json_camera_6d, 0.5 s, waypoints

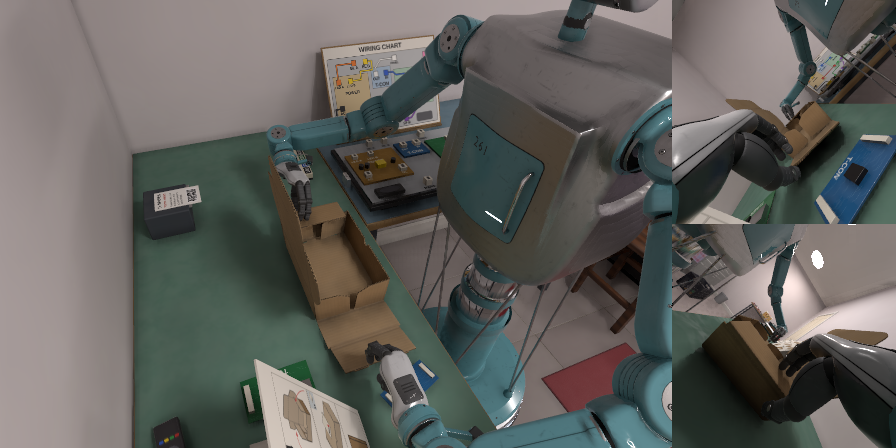R -92 -24 1003, 3 100 9, 40 7 -91, 52, tips 15 13 125, 21 80 125, 4 80 125. L 78 259 712, -30 20 93, 25 96 -13, 20, tips 15 -29 124, 21 -64 125, 4 -64 125. Base. Camera 728, 1 -74 -67
{"right": {"position": [-0.092, -0.024, 1.003], "rotation": [0.915, -0.061, 0.399, 0.402, 0.069, -0.913], "gripper": 0.052, "thumb": [0.015, 0.013, 0.125], "index": [0.021, 0.080, 0.125], "middle": [0.004, 0.080, 0.125]}, "left": {"position": [0.078, 0.259, 0.712], "rotation": [0.922, -0.192, 0.338, 0.248, 0.960, -0.131], "gripper": 0.020, "thumb": [0.015, -0.029, 0.124], "index": [0.021, -0.064, 0.125], "middle": [0.004, -0.064, 0.125]}, "base": [0.000, 0.000, 0.000]}

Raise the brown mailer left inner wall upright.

{"right": {"position": [-0.092, -0.020, 1.009], "rotation": [0.914, -0.064, 0.401, 0.405, 0.092, -0.910], "gripper": 0.037, "thumb": [0.015, 0.013, 0.125], "index": [0.021, 0.064, 0.123], "middle": [0.004, 0.080, 0.126]}, "left": {"position": [0.070, 0.254, 0.742], "rotation": [0.922, -0.192, 0.337, 0.249, 0.960, -0.132], "gripper": 0.020, "thumb": [0.015, -0.029, 0.124], "index": [0.021, -0.064, 0.125], "middle": [0.004, -0.064, 0.125]}, "base": [0.000, 0.000, 0.000]}
